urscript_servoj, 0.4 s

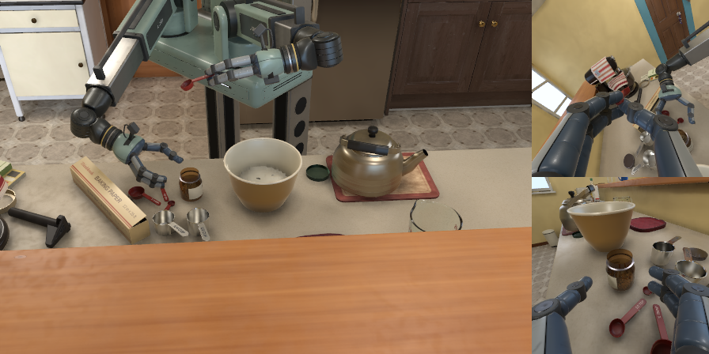R joints -27 76 183 69 -81 -11, 486 305 69, -35 86 -38, 92 38 0, 78, tips 0 -48 145, 12 47 146, -12 47 146. L joints 63 102 76 82 -107 -28, 446 446 361, 73 -65 -20, -61 -51 -60, 0, tips 0 6 144, 12 -4 146, -12 -1 145. Torso joints 693. Camera 1155 1197 895, -60 -51 -61, -65 76 1
servoj([-0.4692, 1.3333, 0.183, 1.2094, -1.4125, -0.1932]) # right
rq_move(98) # right
set_thumb([0.000, -0.048, 0.145]) # right
set_index([0.012, 0.047, 0.146]) # right
set_middle([-0.012, 0.047, 0.146]) # right
servoj([1.1067, 1.7874, 0.076, 1.4253, -1.8630, -0.4930]) # left
rq_move(255) # left
set_thumb([0.000, 0.006, 0.144]) # left
set_index([0.012, -0.004, 0.146]) # left
set_middle([-0.012, -0.001, 0.145]) # left
set_torso([0.693])

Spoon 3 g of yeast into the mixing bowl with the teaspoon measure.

servoj([-0.4781, 1.3255, 0.184, 1.2121, -1.4018, -0.1975]) # right
rq_move(97) # right
servoj([1.1060, 1.7874, 0.076, 1.4252, -1.8622, -0.4928]) # left
set_thumb([0.000, -0.010, 0.135]) # left
set_index([0.012, 0.011, 0.138]) # left
set_middle([-0.012, 0.011, 0.139]) # left
